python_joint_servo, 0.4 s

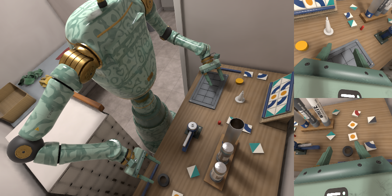R joints -27 81 -28 118 138 36 97, 341 -408 144, 75 6 -66, 8 -100 1, 71. L joints 2 31 -18 97 70 -48 156, 453 210 103, 56 -52 -64, -67 -74 1, 70. Torso joints 419. Base. Camera 546 -448 843, -48 43 -77, 85 46 -27
right.servo_j([-0.464, 1.416, -0.486, 2.063, 2.405, 0.624, 1.698])
right.gripper.move(0.071)
left.servo_j([0.031, 0.548, -0.311, 1.693, 1.216, -0.834, 2.720])
left.gripper.move(0.070)
torso.move(0.419)
base.move(0.000, 0.000, 0.000)

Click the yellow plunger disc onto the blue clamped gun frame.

right.servo_j([-0.463, 1.415, -0.487, 2.062, 2.406, 0.623, 1.697])
left.servo_j([0.158, 0.506, -0.240, 1.398, 1.220, -0.719, 2.662])
